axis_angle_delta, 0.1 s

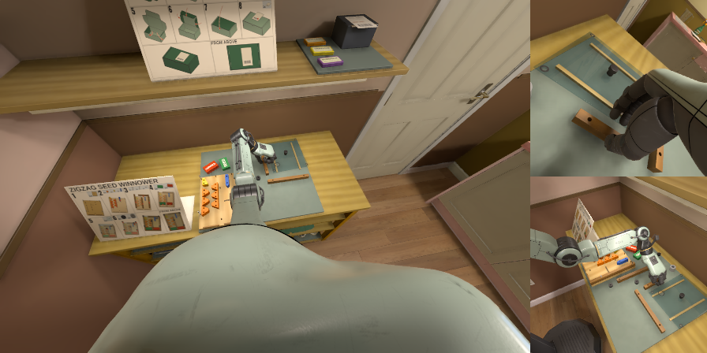R 702 -244 62, 0 0 -100, -13 -99 0, 26, tips 20 34 149, 31 78 150, 8 79 150, -13 48 80. Base. Head -20 57. Camera 96 -24 876, 52 -19 -84, -34 -94 0

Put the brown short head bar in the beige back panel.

position: 0.0 0.0 -1.2; rotation: 0.78 -0.61 -0.15 0.2; gripper: 2.7; thumb: 0.0 0.0 0.0; index: 0.0 -0.1 -0.1; middle: 0.0 -0.1 -0.1; ring: 0.0 0.0 0.1
base: 0.0 0.0 0.0
